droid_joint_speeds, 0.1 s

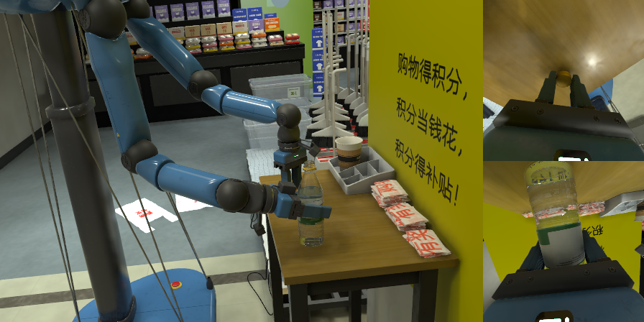R joints 41 2 87 69 -54 -79, 562 -415 100, 93 18 -31, -19 98 0, 65. L joints -39 43 40 0 -83 164, 536 -148 36, 0 0 -100, -82 -58 0, 30. Torso joints 665. Camera 359 -1382 596, 2 94 -35, 99 -6 -9

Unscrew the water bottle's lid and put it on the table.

[0.00, 0.01, -0.05, 0.03, 0.01, -0.06, 0.35, 0.01, 0.01, -0.18, 0.00, 0.17, -0.01, 0.99, 0.000]
